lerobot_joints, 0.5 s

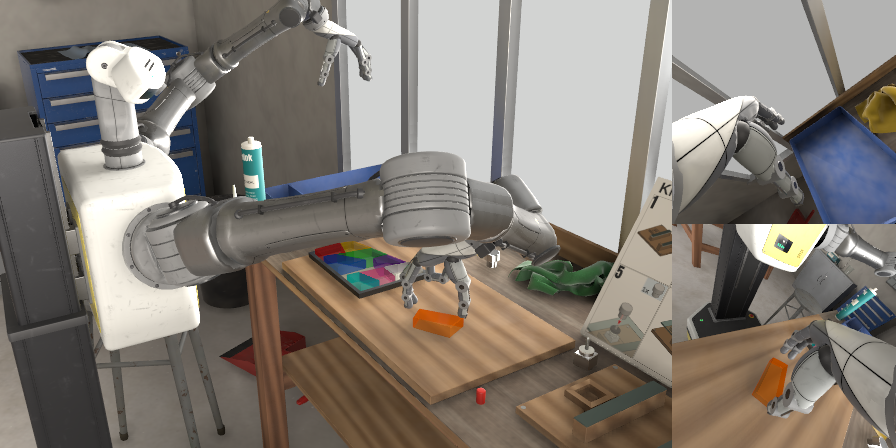R joints 102 78 -120 98 -30 70 68, 498 -276 66, -1 1 -100, -55 84 2, 78, tips 11 4 134, 26 98 136, 7 98 136, -11 44 71. L joints 81 76 -40 100 81 -93 41, 663 379 332, 0 0 -100, -100 0 0, 104, tips 9 10 133, 25 -112 135, 6 -113 135, -11 -113 131. Torso joints 530. Camera -117 -1180 688, 39 83 -39, 90 -44 -4
{"right_j1.pos": 102.0, "right_j2.pos": 77.7, "right_j3.pos": -119.9, "right_j4.pos": 98.0, "right_j5.pos": -29.8, "right_j6.pos": 70.0, "right_j7.pos": 67.8, "right_grip.pos": 75, "right_thumb_x.pos": 10.9, "right_thumb_y.pos": 4.0, "right_thumb_z.pos": 134.2, "right_index_x.pos": 26.0, "right_index_y.pos": 98.4, "right_index_z.pos": 135.7, "right_middle_x.pos": 7.3, "right_middle_y.pos": 97.6, "right_middle_z.pos": 135.8, "right_ring_x.pos": -10.6, "right_ring_y.pos": 43.5, "right_ring_z.pos": 71.2, "left_j1.pos": 81.0, "left_j2.pos": 75.8, "left_j3.pos": -40.3, "left_j4.pos": 99.8, "left_j5.pos": 80.5, "left_j6.pos": -93.3, "left_j7.pos": 40.9, "left_grip.pos": 100, "left_thumb_x.pos": 8.8, "left_thumb_y.pos": 9.9, "left_thumb_z.pos": 133.1, "left_index_x.pos": 24.9, "left_index_y.pos": -112.5, "left_index_z.pos": 134.8, "left_middle_x.pos": 6.5, "left_middle_y.pos": -112.5, "left_middle_z.pos": 135.3, "left_ring_x.pos": -11.4, "left_ring_y.pos": -113.2, "left_ring_z.pos": 131.3, "t1.pos": 529.7}

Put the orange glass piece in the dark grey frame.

{"right_j1.pos": 101.2, "right_j2.pos": 77.4, "right_j3.pos": -119.9, "right_j4.pos": 98.0, "right_j5.pos": -30.0, "right_j6.pos": 69.3, "right_j7.pos": 67.4, "right_grip.pos": 86, "right_thumb_x.pos": 9.8, "right_thumb_y.pos": -1.8, "right_thumb_z.pos": 134.1, "right_index_x.pos": 26.0, "right_index_y.pos": 103.9, "right_index_z.pos": 135.7, "right_middle_x.pos": 7.3, "right_middle_y.pos": 104.1, "right_middle_z.pos": 135.8, "right_ring_x.pos": -10.6, "right_ring_y.pos": 43.5, "right_ring_z.pos": 71.3, "left_j1.pos": 81.0, "left_j2.pos": 75.8, "left_j3.pos": -40.2, "left_j4.pos": 99.8, "left_j5.pos": 80.5, "left_j6.pos": -93.3, "left_j7.pos": 40.9, "left_grip.pos": 100, "left_thumb_x.pos": 8.8, "left_thumb_y.pos": 9.9, "left_thumb_z.pos": 133.1, "left_index_x.pos": 24.9, "left_index_y.pos": -112.5, "left_index_z.pos": 134.8, "left_middle_x.pos": 6.5, "left_middle_y.pos": -112.5, "left_middle_z.pos": 135.3, "left_ring_x.pos": -11.4, "left_ring_y.pos": -113.2, "left_ring_z.pos": 131.3, "t1.pos": 529.7}
